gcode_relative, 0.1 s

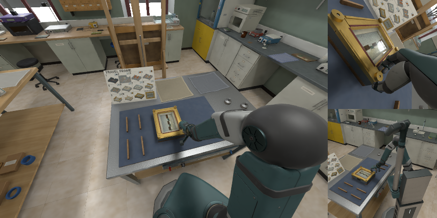R 374 315 92, 18 -8 -98, 52 85 3, 35, tips 15 22 125, 23 71 125, 7 72 125. Base. Head 36 51. Camera 2 218 776, 51 37 -78, 59 -81 0

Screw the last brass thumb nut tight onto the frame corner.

G91 G1 X0.0 Y0.0 Z0.0 A-1.2 B-1.3 C2.5 S35.2
